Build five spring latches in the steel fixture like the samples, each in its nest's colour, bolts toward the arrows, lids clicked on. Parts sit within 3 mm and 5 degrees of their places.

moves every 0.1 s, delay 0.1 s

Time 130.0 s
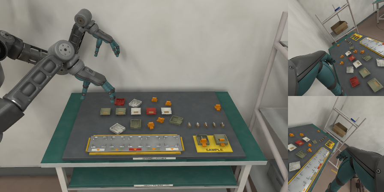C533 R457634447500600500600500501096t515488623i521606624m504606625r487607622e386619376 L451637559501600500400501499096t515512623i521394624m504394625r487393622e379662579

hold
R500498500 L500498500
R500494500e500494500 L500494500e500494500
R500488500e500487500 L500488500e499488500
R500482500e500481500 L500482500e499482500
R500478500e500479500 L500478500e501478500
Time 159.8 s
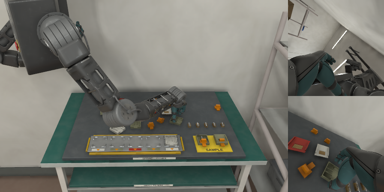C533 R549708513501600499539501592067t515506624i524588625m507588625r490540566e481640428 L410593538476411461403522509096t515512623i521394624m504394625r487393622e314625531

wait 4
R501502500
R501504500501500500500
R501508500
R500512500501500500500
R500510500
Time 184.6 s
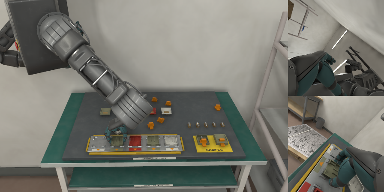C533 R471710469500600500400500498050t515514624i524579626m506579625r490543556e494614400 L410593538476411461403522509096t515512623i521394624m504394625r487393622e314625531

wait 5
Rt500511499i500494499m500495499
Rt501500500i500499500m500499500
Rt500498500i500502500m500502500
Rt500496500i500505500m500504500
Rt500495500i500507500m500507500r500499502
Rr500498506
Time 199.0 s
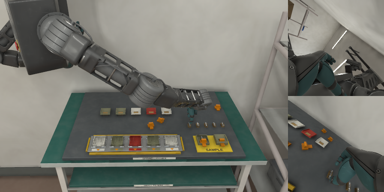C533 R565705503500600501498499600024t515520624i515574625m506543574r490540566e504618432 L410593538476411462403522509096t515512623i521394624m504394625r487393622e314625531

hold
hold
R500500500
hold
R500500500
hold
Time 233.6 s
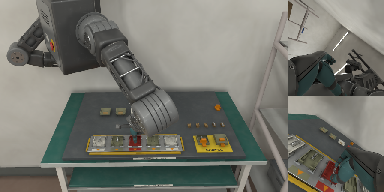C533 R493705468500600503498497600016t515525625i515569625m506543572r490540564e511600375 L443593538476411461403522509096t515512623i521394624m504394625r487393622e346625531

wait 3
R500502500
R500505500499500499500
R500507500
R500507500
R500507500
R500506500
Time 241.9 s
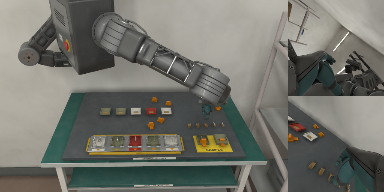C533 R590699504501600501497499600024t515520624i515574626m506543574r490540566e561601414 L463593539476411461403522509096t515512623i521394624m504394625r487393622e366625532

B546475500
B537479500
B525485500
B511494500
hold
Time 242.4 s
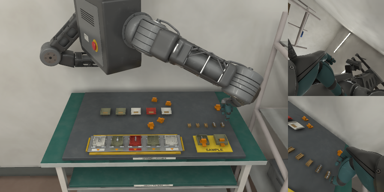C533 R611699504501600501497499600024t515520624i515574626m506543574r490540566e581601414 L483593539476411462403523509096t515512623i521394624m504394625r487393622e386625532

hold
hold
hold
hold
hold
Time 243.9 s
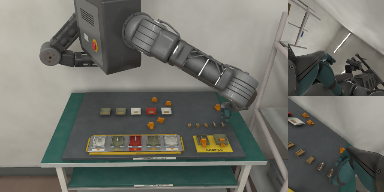C533 R611706504501600501497499600024t515520624i515574626m506543574r490540566e579606417 L482593539476411461403522509096t515512623i521394624m504394625r487393622e386625532

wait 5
R499502500
R499505500500501500500
R499510500
R499514501
R499512501
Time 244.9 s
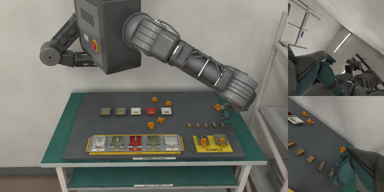C533 R610709504501600501498499600024t515520624i515574626m506543574r490540566e578608418 L482593539476411462403522509096t515512623i521394624m504394625r487393622e386625532

R500507500
hold
R500501500
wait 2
Rt500505500i500494500
hold
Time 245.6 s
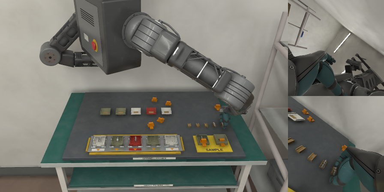C533 R610712504501600501498499600024t515520624i515574626m506543574r490540566e578610419 L482593539476411461403522509096t515512623i521394624m504394625r487393622e386625532

Ri500494500
Rt500504500i500494500
Rt500501500i500497499
Rm500500499r500500499
R500499500m500500498
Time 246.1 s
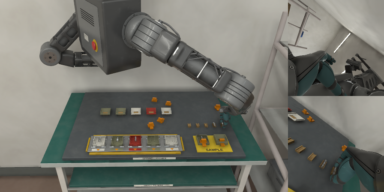C533 R610712504501600501498499600017t515523624i515568626m506543574r490540566e578610419 L482593539476411461403522509096t515512623i521394624m504394625r487393622e386625532

R500496500r500500498
R499491499m500500498
R495481498e505483490
R489472495e506475484
R478472491e503473478
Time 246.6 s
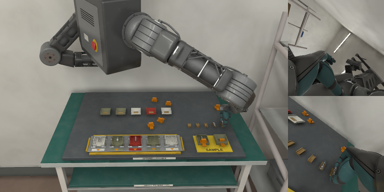C533 R609706504501600501498499600017t515523624i515568625m507543572r490540564e580603415 L482593539476411461403522509096t515512623i521394624m504394625r487393622e386625532

R467479487e499477476
R459489485e496482477
R457496484e495486480
R456500484e492493480
R456500484
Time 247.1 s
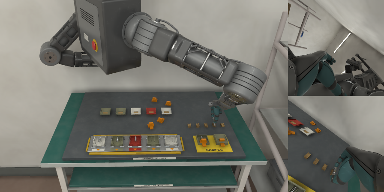C533 R590699496501600501498499600017t515523624i515568625m507543572r490540564e578594403 L482593539476411461403522509096t515512623i521394624m504394625r487393622e386625532

R455500484
R456500484501500501500
R456501484
R456500484
R456500484
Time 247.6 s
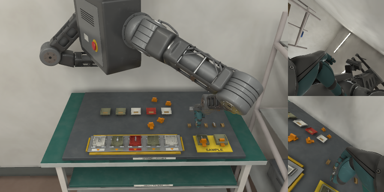C533 R566699488500600502498498600017t515523624i515568625m507543572r490540564e568597390 L482593539476411461403522509096t515512623i521394624m504394625r487393622e386625532

R457500484
R457500484
R456500484501500500500
R456500484
R456500484
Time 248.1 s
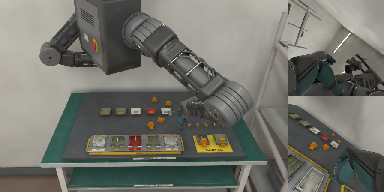C533 R543699479500600502498498600017t515523624i515568625m507543572r490540564e558599381 L482593539476411461403522509096t515512623i521394624m504394625r487393622e386625532

R456500484
R457501484
R460503486
R465506488
R475511492501500500500
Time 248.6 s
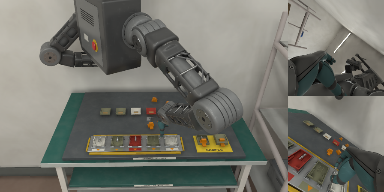C533 R521700471500600502498498600017t515523624i515568625m507543572r490540564e550601377 L482593539476411461403522509096t515512623i521394624m504394625r487393622e386625532

R486515495e496510502
R495513498
R500508500
hold
hold
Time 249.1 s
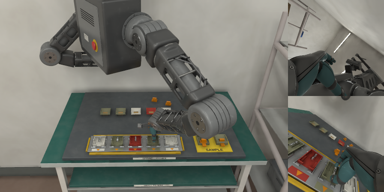C533 R516705469500600503498497600017t515523624i515568625m507543572r490540564e549605377 L482593539476411461403522509096t515512623i521394624m504394625r487393622e386625532

hold
R500500500
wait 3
R499501500
R499502500
R499505500
R499507501499500499500
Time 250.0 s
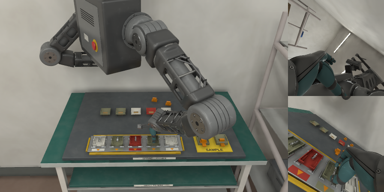C533 R515706469500600503498497600017t515523624i515568625m507543572r490540564e549605378 L482593539476411461403522509096t515512623i521394624m504394625r487393622e386625532

R499508501
R500507500
R500505499
R500504500
hold
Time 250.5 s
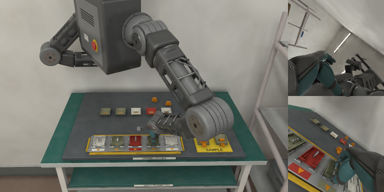C533 R515710469501600502498498600017t515523624i515568625m507543572r490540564e548608379 L482593539476411462403522509096t515512623i521394624m504394625r487393622e386625532

hold
hold
Ri500499500
Rt500501500
Rt500499500i500501500
Rt500497500i500503500
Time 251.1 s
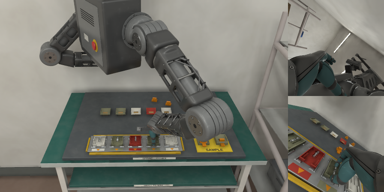C533 R515710469501600502498498600018t515523625i515568625m507543572r490540564e548608379 L482593539476411461403522509096t515512623i521394624m504394625r487393622e386625532

hold
hold
R500500500501500500500t501500500i500502500m500500501r500500501
R500499499503501500500t500501500m500500502r500500502
R500498498506501500500
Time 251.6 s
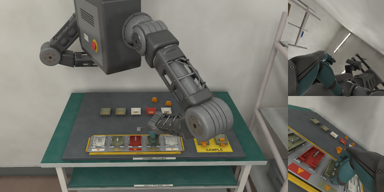C533 R515710469501600504498496600022t515521624i515572625m507543573r490540564e547608378 L482593539476411461403522509096t515512623i521394624m504394625r487393622e386625532

R500497497509500500500
R500496498512500500500e482494487
R500497496510500501500m500500501e479495487
R499499496506500501500e485497492
R500500501503500500500
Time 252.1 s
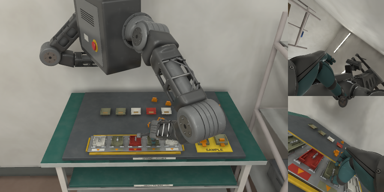C533 R515708468499598520498480598021t515521624i515572625m507543574r490540566e540605373 L482593539476411461403522509096t515512623i521394624m504394625r487393622e386625532

R500500508
R500500512
R500499513
R500499511
R500500508
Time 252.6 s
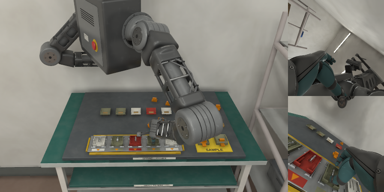C533 R515708473500598521498479598022t515521624i515572625m507543574r490540566e540608374 L482593539476411462403522509096t515512623i521394624m504394625r487393622e386625532

R500500504
hold
R501497499
R501495499497500500500
R501492498493500499500
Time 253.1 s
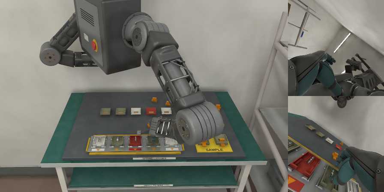C533 R515707473500598519498481598022t515521625i515572625m507543574r490540566e541608375 L482593539476411462403522509096t515512623i521394624m504394625r487393622e386625532

R501489498488500499500
R499489497486499500500
R498492498490499501500
R498496498495500501500
hold
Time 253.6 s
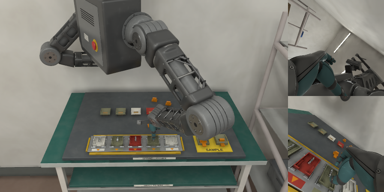C533 R515703472500600502498498600022t515521625i515572625m507543574r490540566e548606378 L482593539476411462403522509096t515512623i521394624m504394625r487393622e386625532

hold
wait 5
R500498500t501499500i500502500
R501495501
R503491501t500499500
R508490503
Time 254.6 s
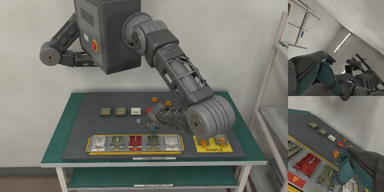C533 R515701472500600502498498600023t515520625i515574625m507543574r490540566e549605377 L482593539476411461403522509096t515512623i521394624m504394625r487393622e386625532

R521492508
R535497513
R549500518
R558500521499499500500
R563500524
